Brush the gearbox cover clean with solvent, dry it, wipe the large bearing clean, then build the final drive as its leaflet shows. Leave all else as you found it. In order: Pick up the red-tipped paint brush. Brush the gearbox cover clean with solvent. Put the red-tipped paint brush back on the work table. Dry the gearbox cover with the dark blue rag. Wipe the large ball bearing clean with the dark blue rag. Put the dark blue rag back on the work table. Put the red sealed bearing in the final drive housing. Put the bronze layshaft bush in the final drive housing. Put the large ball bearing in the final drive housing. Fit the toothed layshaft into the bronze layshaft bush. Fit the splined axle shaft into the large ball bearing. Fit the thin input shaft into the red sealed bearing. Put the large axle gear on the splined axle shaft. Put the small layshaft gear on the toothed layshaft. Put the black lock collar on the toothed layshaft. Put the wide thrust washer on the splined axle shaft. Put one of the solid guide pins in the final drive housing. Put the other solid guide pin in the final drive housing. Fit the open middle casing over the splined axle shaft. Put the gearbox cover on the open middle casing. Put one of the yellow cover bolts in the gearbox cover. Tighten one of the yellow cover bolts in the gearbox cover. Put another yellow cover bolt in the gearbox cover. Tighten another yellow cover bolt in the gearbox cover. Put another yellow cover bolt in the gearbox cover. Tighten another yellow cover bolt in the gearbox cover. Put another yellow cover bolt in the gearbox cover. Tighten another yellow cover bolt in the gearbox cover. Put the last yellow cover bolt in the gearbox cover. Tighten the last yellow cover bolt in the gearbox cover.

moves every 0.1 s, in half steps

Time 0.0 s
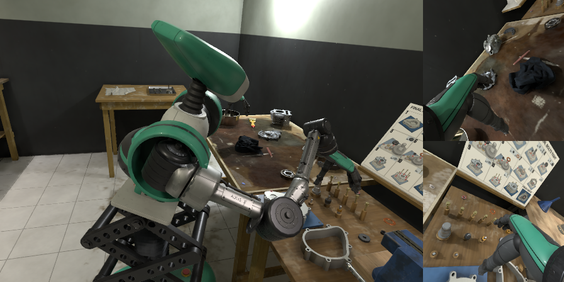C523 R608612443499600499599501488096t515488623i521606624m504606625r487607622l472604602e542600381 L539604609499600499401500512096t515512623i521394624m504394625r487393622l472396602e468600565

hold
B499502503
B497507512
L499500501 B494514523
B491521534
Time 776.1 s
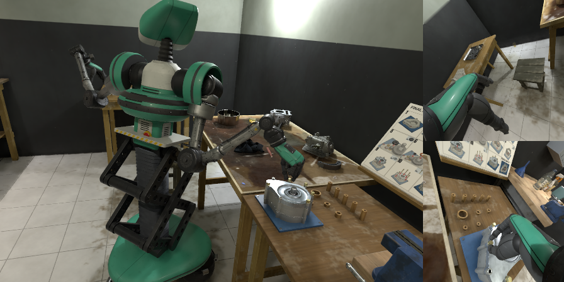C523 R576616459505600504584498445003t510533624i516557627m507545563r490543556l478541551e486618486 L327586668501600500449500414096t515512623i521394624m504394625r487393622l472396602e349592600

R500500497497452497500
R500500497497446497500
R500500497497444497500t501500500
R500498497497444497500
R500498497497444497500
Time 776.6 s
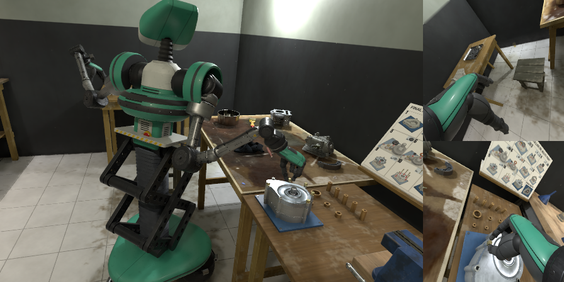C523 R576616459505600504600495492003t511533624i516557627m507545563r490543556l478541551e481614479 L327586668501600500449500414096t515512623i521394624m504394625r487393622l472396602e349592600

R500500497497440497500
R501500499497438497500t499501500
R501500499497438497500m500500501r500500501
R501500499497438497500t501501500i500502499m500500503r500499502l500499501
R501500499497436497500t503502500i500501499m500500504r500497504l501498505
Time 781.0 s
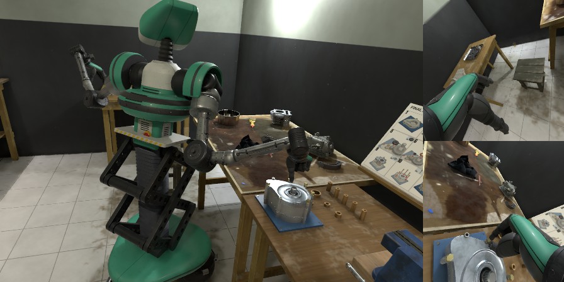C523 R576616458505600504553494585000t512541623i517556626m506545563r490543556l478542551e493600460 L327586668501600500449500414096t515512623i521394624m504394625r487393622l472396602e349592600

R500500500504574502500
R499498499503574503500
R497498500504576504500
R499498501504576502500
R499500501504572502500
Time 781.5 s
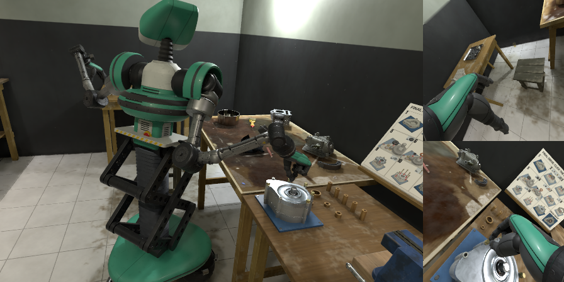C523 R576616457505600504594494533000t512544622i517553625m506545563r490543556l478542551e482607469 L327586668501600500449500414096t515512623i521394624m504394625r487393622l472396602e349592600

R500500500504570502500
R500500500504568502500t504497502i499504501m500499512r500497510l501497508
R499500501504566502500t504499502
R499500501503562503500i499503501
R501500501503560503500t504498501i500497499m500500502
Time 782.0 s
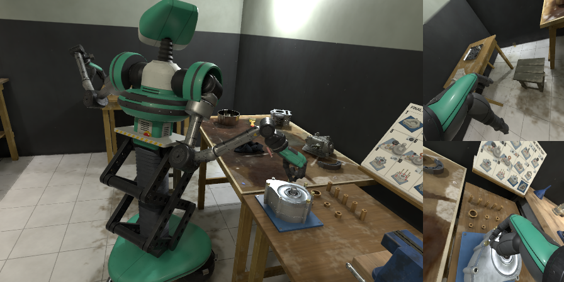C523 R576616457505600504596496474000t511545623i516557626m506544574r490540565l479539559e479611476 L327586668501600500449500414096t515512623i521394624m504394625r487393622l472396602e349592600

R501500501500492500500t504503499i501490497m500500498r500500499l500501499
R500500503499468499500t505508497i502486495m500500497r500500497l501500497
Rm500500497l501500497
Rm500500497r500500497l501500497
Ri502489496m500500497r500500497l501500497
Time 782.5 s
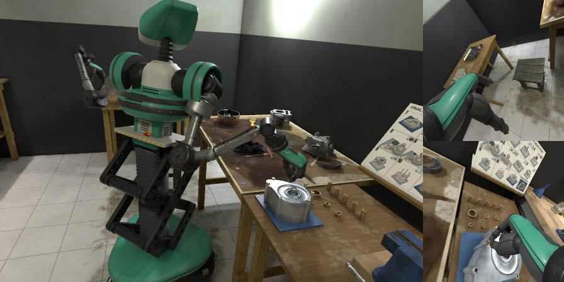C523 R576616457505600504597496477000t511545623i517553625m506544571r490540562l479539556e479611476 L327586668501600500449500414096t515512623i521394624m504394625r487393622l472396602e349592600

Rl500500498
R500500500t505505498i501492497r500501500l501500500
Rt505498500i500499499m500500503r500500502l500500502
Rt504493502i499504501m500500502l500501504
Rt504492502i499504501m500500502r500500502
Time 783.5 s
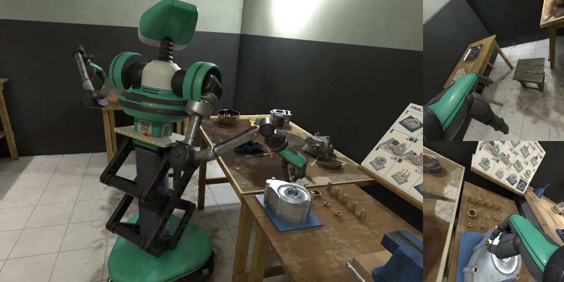C523 R576616457505600504597496477003t514533625i516557626m506544574r490540566l479539559e479611476 L327586668501600500449500414096t515512623i521394624m504394625r487393622l472396602e349592600

Rt505500500
R501498501500498500500
R500498503499478499500t503504499
R500500503497456497500t502505499
R500500503496444498500t501506499
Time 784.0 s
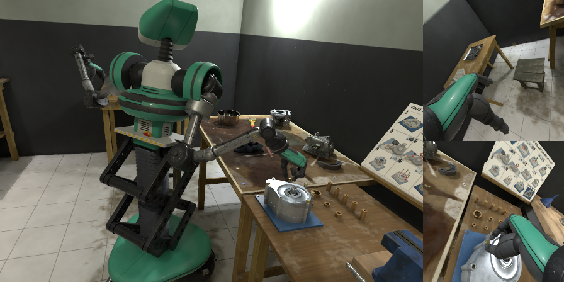C523 R576616457505600504600495498003t517532625i516557626m506544574r490540566l479539559e478609474 L327586668501600500449500414096t515512623i521394624m504394625r487393622l472396602e349592600

R501500501496440498500t500506499
R500500500497438497500t500506499
R500498500497436497500t499506498
R500500500497436497500t499506498
R500500500497438497500t499505498
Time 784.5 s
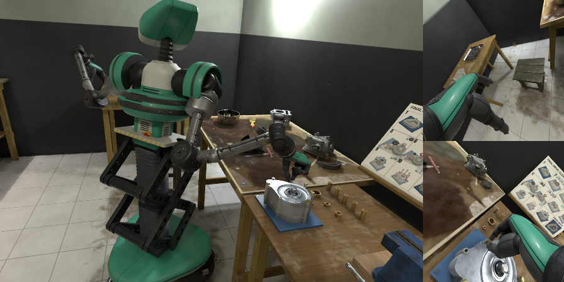C523 R576616457505600503585494553000t516537624i516557626m506544574r490540566l479539559e481603465 L327586668501600500449500414096t515512623i521394624m504394625r487393622l472396602e349592600

R500500500499438499500t499504499
R500500500499454499500
Ri500499499
Rt499501500
hold
Rt499500500i500498499
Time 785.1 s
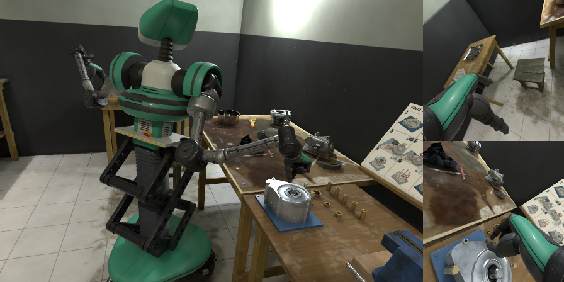C523 R576616457505600504569493572000t515538624i516559625m506544574r490540566l479539559e486600461 L327586668501600500449500414096t515512623i521394624m504394625r487393622l472396602e349592600

R499500501
Ri501497499
hold
Rt501500500
Ri500496499
Ri500498500
Rt501505499i501495499m500500499r500500499
Rt501510497i502490497m500500497r500500497l500500498
R500500500t501512496i502487495
Rm500500497r500500497l501500497
Rt502512496i502487495m500500497r500500497
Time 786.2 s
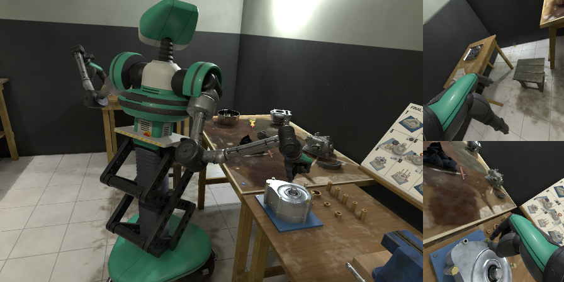C523 R576616457505600504569493572000t514541623i516557625m507544571r490540562l479539557e486600461 L328586668501600500449500414096t515512623i521394624m504394625r487393622l472396602e349592600

Ri502488496m500500497r500500497l501501498
R499500501t503508497m500500497r500500497l500500498
R499500499t503503499i501494498m500500497r500500497l500500498
R499500499t503501500i501496499m500500497r499501498l500501498
Rl500501499
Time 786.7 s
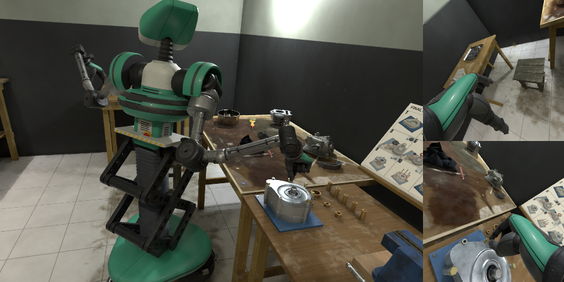C523 R576615457505600504569493572000t514544623i516556625m507544566r490540558l479540553e487600461 L327586668501600500449500414096t515512623i521394624m504394625r487393622l472396602e349592600

Rt502501500m499500500r499502500l500501500
R500500500i501495498m500500501r500501501l500500501
hold
Rt502502499m500500501r500500501
hold
Rt501495502i499503501m500499504r500499503l501499503
Rt501499502m500499507r500499506l501499505
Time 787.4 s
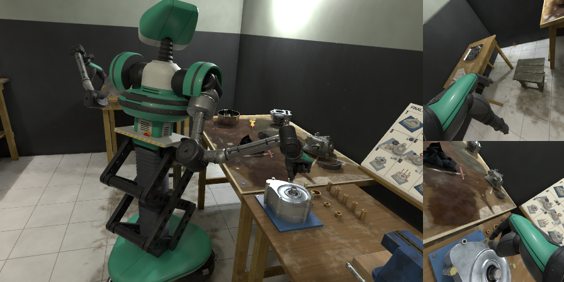C523 R576615457505600504569493572000t514542623i516556625m506543569r490540561l479540556e487600461 L327586668501600500449500414096t515512623i521394624m504394625r487393622l472396602e349592600

Rm500500506
Rt502500500i500499500
Rt502505498i501493498m500501500
R500500500500506500500t503509496i502488496m500500497r500500497l500500497
R500500500501514501500t503511496i502487495
R500500500501520501500t502504499i501494498m500500497r500500497
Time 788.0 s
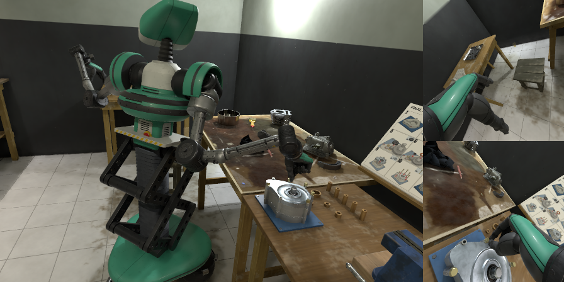C523 R576615457505600504572494569000t514544623i516554625m506544571r490540563l479539557e486600461 L327586668501600500449500414096t515512623i521394624m504394625r487393622l472396602e349592600

R500500500501522501500m500500497r500500497l500500498
R500500500500524500500t501499501i499503501m500500503r500500504l500500503
R500500500500524500500t501500500i500499500r500500504
R500500500501522501500t502505498i501494498m500500502r500501502l501500501
R500500500503522500500t502507498i501491497m500500497r500500497l501500498
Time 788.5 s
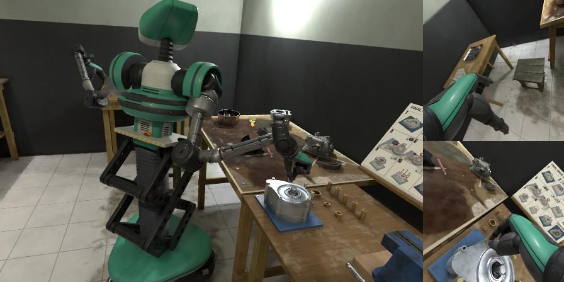C523 R576615457505600504585494553000t514543623i516555625m506544573r490540565l479539559e483602464 L327586668501600500449500414096t515512623i521394624m504394625r487393622l472396602e349592600

R500500500503522500500t502508498i501491497r500500497
R500498500500522500500t503508497i502491497m500500497r500500497l500500498
R500500500501522501500t503510496i502490496m500500497r500500497l500500498
R499500501501522501500t503511496i502489496m500500497l500501498
R500500500501522501500t502510497m500500497r500500497l501501498
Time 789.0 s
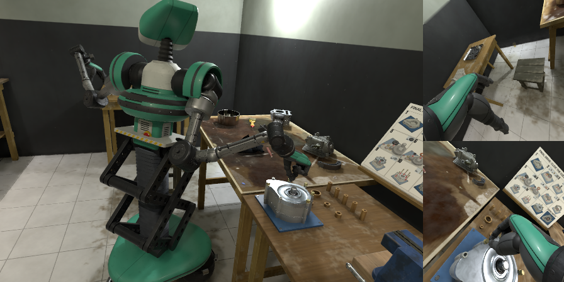C523 R576615457505600504594494534000t513544623i517554625m506544568r490540560l479540555e480604466 L327586668501600500449500414096t515512623i521394624m504394625r487393622l472396602e349592600

R500500500500522500500t502505499i500495498m500500497r500501498l500501498
R500500500500522500500t503506498i501493498
R500500500501522501500t503507497i501492497r499502499
R500500500501522501500t503509497i502490497m500501500
R499500501501522501500t503510497i502489496m500501499r500501499l500501499
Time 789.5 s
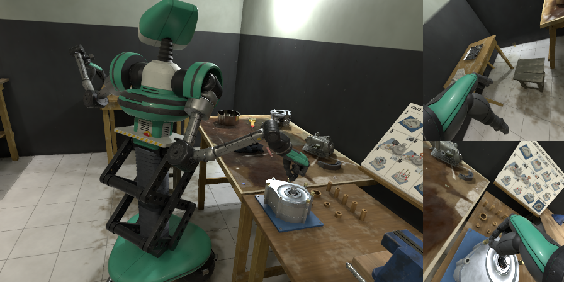C523 R576615457505600504599494515000t513544623i516554625m507544565r490542558l478541553e478605469 L327586668501600500449500414096t515512623i521394624m504394625r487393622l472396602e349592600

R500500500500494500500t503511496i502488495r500501499
Rt503511496m500500498r500501498l500501499
Rl500500499
R500500500m500500499
hold
Rt503510496i502489496
Rt503504498i501494498m500499503r500498502l501499502
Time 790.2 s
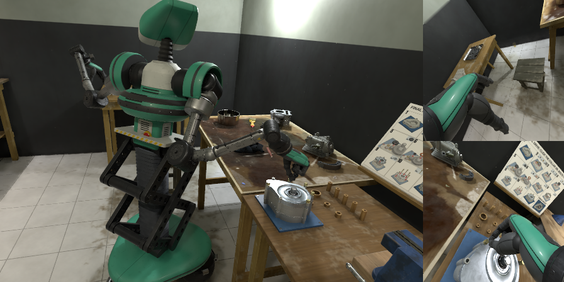C523 R576615457505600504598494517000t513544624i517553625m507545563r490543556l478542551e478605468 L327586668501600500449500414096t515512623i521394624m504394625r487393622l472396602e349592600

Rt502496500i500501500m500499504r500498506l501499503
Rt502493501i499504500m500499509l500498505
Rt502494501m500500505r500499504l500499503
Rt502495501r500500502
Rm500500502r500500502l501500502
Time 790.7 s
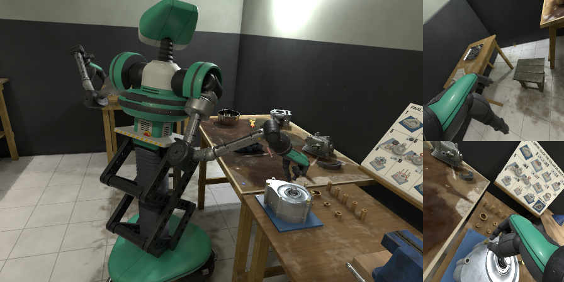C523 R576615457505600504598494517000t515537624i516557625m507544571r490540562l478540556e478605468 L327586668501600500449500414096t515512623i521394624m504394625r487393622l472396602e349592600

Rt501498500m500499503r500500502
Rt500499500m500500502r500500502
Rt500501500m500500502r500500502l500500502
Rt500501500r500500502
hold
R500500500500490500500
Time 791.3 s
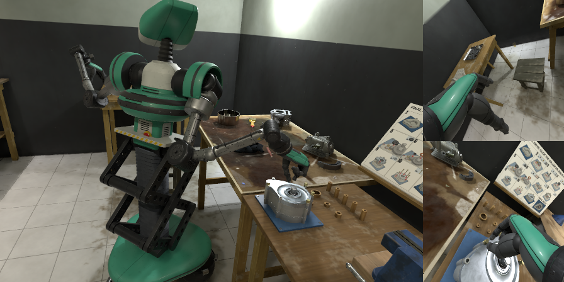C523 R576615457505600504598494518000t515536624i516557625m507543574r490540566l478539559e478605468 L327586668501600500449500414096t515512623i521394624m504394625r487393622l472396602e349592600

R499500501499466499500
R499500501497446497500
R499498501497438497500
R499498501496436498500
R499500501496436498500
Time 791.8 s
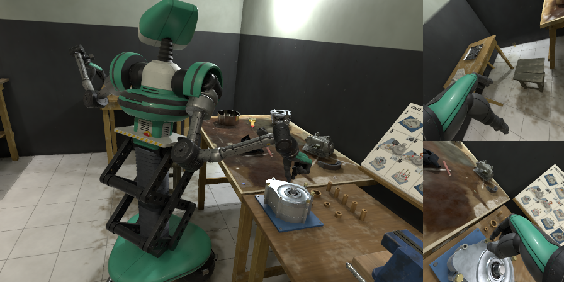C523 R576615457504600504577494563000t515536624i516558625m507543574r490540566l478539559e483600462 L327586668501600500449500414096t515512623i521394624m504394625r487393622l472396602e349592600

R500500503497436497500
R501500501497438497500
R500500500497438497500i500499500
R497500500496446498500
R497500500497470500500
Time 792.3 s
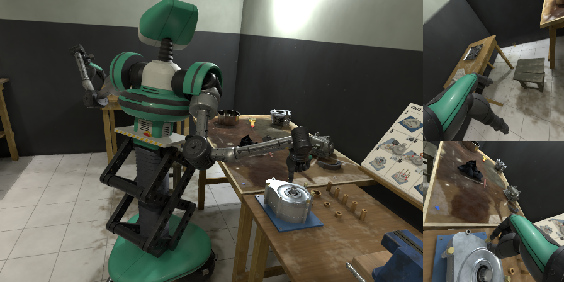C523 R576615457505600503535495594000t515536624i516559626m507543574r490540566l478539559e493594455 L327586668501600500449500414096t515512623i521394624m504394625r487393622l472396602e349592600

hold
hold
Ri501497500
R500502500
hold
Ri500496499
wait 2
Rt500504500
Rt500505500
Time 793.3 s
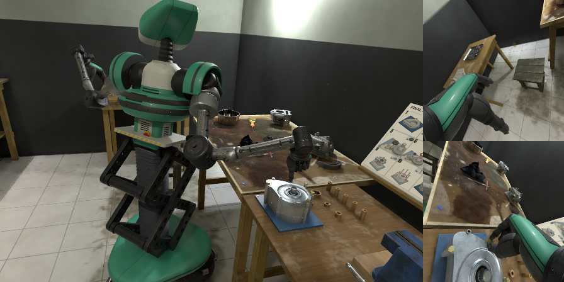C523 R575615458505600504534495594000t515537624i516558626m507543574r490540566l478539559e494594455 L327586668501600500449500414096t515512623i521394624m504394625r487393622l472396602e349592600

R500500500t500505500i501498499
Ri501496499
Rt501506497i502490497m500500498r500500499l500500499
Rm500500497r500500498l500500498
Rt500506497i501491497r500500497
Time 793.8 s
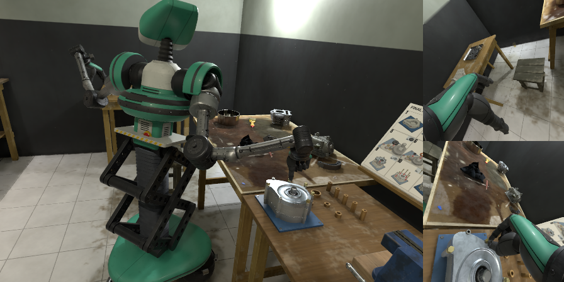C523 R575615458505600504534495594000t515542623i517554625m507543573r490540565l478539558e494594455 L327586668501600500449500414096t515512623i521394624m504394625r487393622l472396602e349592600

Rt500506498i501492497m500500498l501500498
R501500499t500507498i501491497m500500498r500501498
Rt501508498i502490497m500500498r500501498l500501498
Rt500497501i500503501m499500504r500500503l500500503
Rt500500501i500499500
Rt501510496i501489495m500500502r500499502l500499502
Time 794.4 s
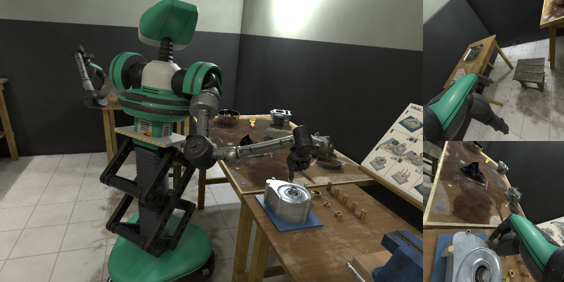C523 R575614458504600504534495594000t515541624i517553625m506543574r490541565l479539559e494594455 L327586668501600500449500414096t515512623i521394624m504394625r487393622l472396602e349592600

Rt503522491i504479490m500500497r500500497l500500497
Rt503526487i505474486r500500497l501500497
R500500500i505474487m500500497r500500497
Rm500500497r500500497l501501498
Rm500500497l500500498
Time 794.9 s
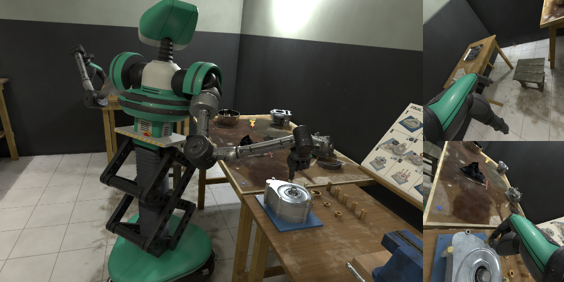C523 R576614458505600504534495594000t514545623i517552625m506543569r490540561l479540555e494594455 L327586668501600500449500414096t515512623i521394624m504394625r487393622l472396602e349592600

Rm500500497r500500497l500500498
R500500500m500500497r500501497l500500498
Rm500500497l500501498
Rm500500497r500501498l500501498
Rm500501498r499501498
Rm500501498l500501499
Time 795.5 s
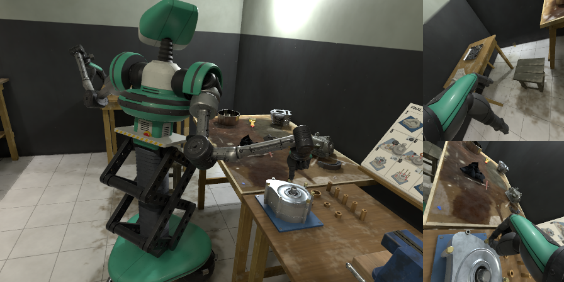C523 R576614458504600503534495594000t514544623i517552625m506544564r490542557l478541552e494594455 L327586668501600500449500414096t515512623i521394624m504394625r487393622l472396602e349592600

R500498500t504520490i504477488m500501500r500501500
Rt503507496i502490495m500500502r500498502l501499503e495490494
R500496500t502491500i499505499m500499507r500499507l500499503
Rt501487501i498511500m500499509r500499505l501498506
Rt500488502r500500503l500499505
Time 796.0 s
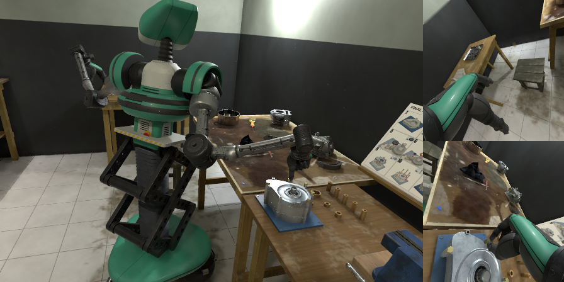C523 R576614458504600503534495594001t515535623i516559624m506543572r490540562l479539556e493592454 L327586668501600500449500414096t515512623i521394624m504394625r487393622l472396602e349592600

Rm500499503r500500502
Ri499503501m500500502r500500502l500500502
R499502501499500501500r500500502
R498508504495500507500r500500502
R497512506494500508500r500500502
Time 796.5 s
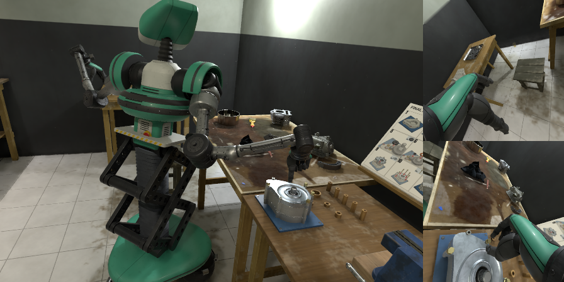C523 R575615458501600501534498594009t515530625i515564626m506543574r490540565l478539559e493592454 L327586668501600500449500414096t515512623i521394624m504394625r487393622l472396602e349592600

R498512504495500507500
R499510501
hold
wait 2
Rt500506500i501494500
hold
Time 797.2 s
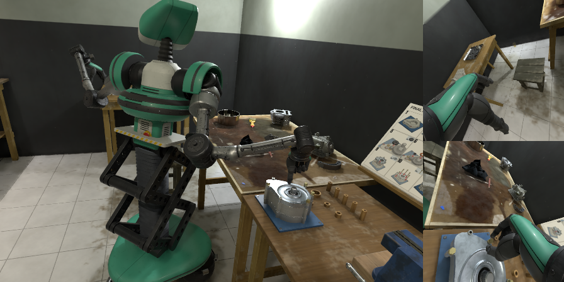C523 R575617459499600500535500594007t515531625i515563626m506543574r490540566l478539559e493592454 L327586668501600500449500414096t515512623i521394624m504394625r487393622l472396602e349592600

Rt500506500i501493500
Rt500505500i500495500
Rt500505500i500499500
Rt500504499i501494498m500500499
Rt501507497i502490496m500500497r500500497l500500498
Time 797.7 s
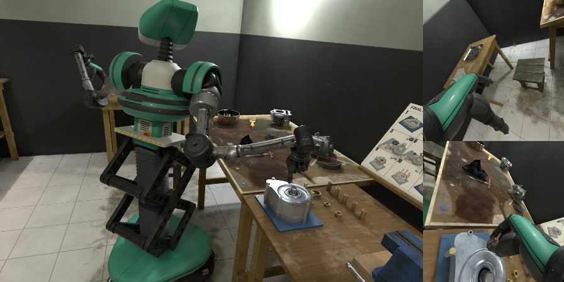C523 R575617459499600500535500594000t515536625i516559626m506544574r490540566l478539559e493592454 L327586668501600500449500414096t515512623i521394624m504394625r487393622l472396602e349592600

Rl501500497
Rm500500497r500500497
Rt500505498m500500497r500500497l501501498
Rm500500497r500500497l500500498
Rm500500497r500500497l500500498
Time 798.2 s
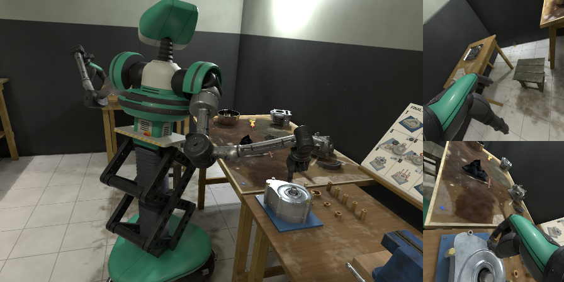C523 R575617459500600500535500594000t516539623i517555625m506544569r490540561l479539555e493592454 L327586668501600500449500414096t515512623i521394624m504394625r487393622l472396602e349592600

Rm500500497r500500497l500500498
Rm500500497r500501498l500501498
Rt500504499m500500497
Rm500501498r500501499l500501499
Rr500501499l500501499
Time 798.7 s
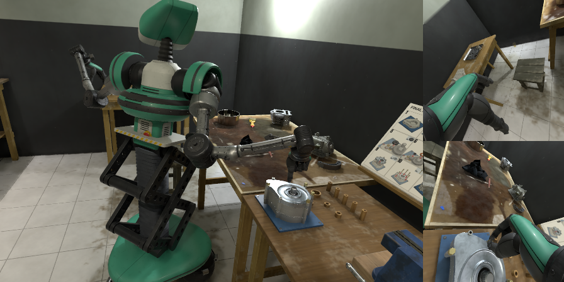C523 R575617459499600500535500594000t516540623i517555625m506544565r490541558l479541553e493592454 L327586668501600500449500414096t515512623i521394624m504394625r487393622l472396602e349592600

hold
hold
hold
hold
hold
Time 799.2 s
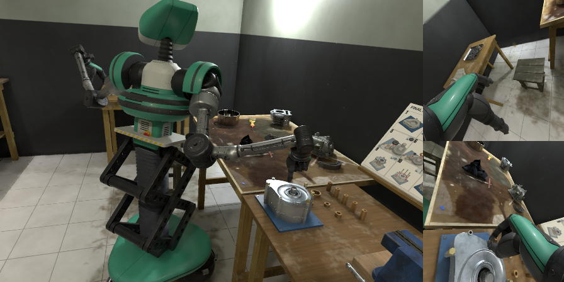C523 R575617459500600500535500594000t515540623i517555625m506545565r490542557l479541552e493592454 L327586668501600500449500414096t515512623i521394624m504394625r487393622l472396602e349592600

hold
Rt501507498m500500501r500500501
Rt500499500i500502500m500500502l500500501
Rt500495500i501505500m500500503r500499502l500499502
Rt497495500i502504500r500499503
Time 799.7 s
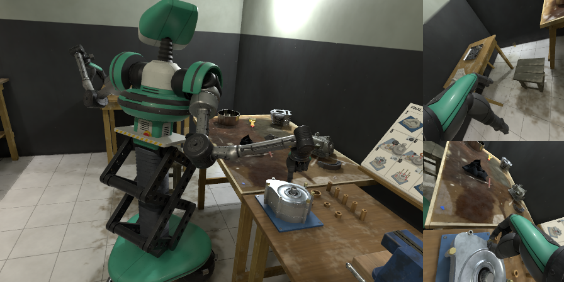C523 R575617458499600500535500594000t515537623i517558625m506545567r490541559l479541554e493592454 L327586668501600500449500414096t515512623i521394624m504394625r487393622l472396602e349592600

Rt494498500i505501500m500500502l500500502
Rt492503500i507498500m500500502r500500502
Rt493505500i507496500m500500502l501500502
Rt498506500i503495500r500500501
Rt503507499i498493499m500500501r500500501
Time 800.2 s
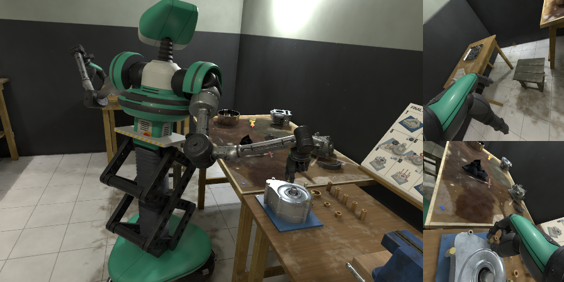C523 R575617458499600500535500594000t506540624i525554625m506545570r490541562l479540556e493592454 L327586668501600500449500414096t515512623i521394624m504394625r487393622l472396602e349592600

Rt507508499i495492498m500500501r500500501l500500501
Rt509506499r500500501
Ri497494498m500500501
hold
Rt510507498i498494497
